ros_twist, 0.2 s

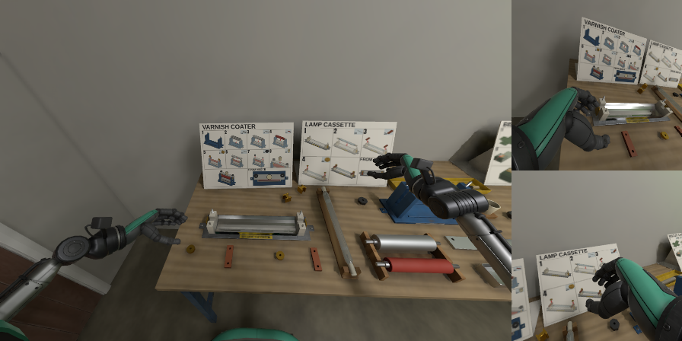R 537 -372 246, 66 41 -63, 72 -60 36, 37, tips 15 21 124, 21 72 126, 4 72 126, -13 73 122, -27 75 109. L 367 241 130, 7 -78 -62, -99 -11 3, 60, tips 15 -10 124, 21 -84 125, 4 -84 125, -13 -85 121, -28 -87 109. Base. Camera 99 2 601, 76 2 -65, 3 -100 0

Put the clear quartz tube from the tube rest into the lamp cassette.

right_twist: {linear: {x: -0.053, y: 0.065, z: -0.038}, angular: {x: -0.10, y: 0.38, z: -0.51}}
right_gripper: {position: 0.036}
right_thumb: {thumb_x: 0.000, thumb_y: 0.000, thumb_z: 0.000}
right_index: {index_x: 0.000, index_y: 0.000, index_z: 0.000}
right_middle: {middle_x: 0.000, middle_y: 0.000, middle_z: 0.000}
right_ring: {ring_x: 0.000, ring_y: 0.000, ring_z: 0.000}
right_little: {little_x: 0.000, little_y: 0.000, little_z: 0.000}
left_twist: {linear: {x: 0.000, y: 0.000, z: 0.000}, angular: {x: 0.00, y: 0.00, z: 0.00}}
left_gripper: {position: 0.060}
left_thumb: {thumb_x: 0.000, thumb_y: 0.000, thumb_z: 0.000}
left_index: {index_x: 0.000, index_y: 0.000, index_z: 0.000}
left_middle: {middle_x: 0.000, middle_y: 0.000, middle_z: 0.000}
left_ring: {ring_x: 0.000, ring_y: 0.000, ring_z: 0.000}
left_little: {little_x: 0.000, little_y: 0.000, little_z: 0.000}
cmd_vel: {linear: {x: 0.000, y: -0.002}, angular: {z: 0.00}}
